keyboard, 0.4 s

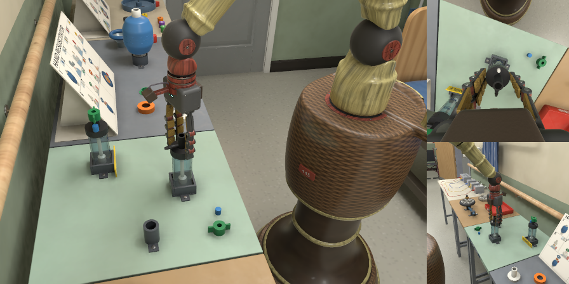R -57 608 777, -1 100 0, 55 0 -83, 57. Camera 759, 2 61 79, 100 -4 0

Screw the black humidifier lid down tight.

> z40
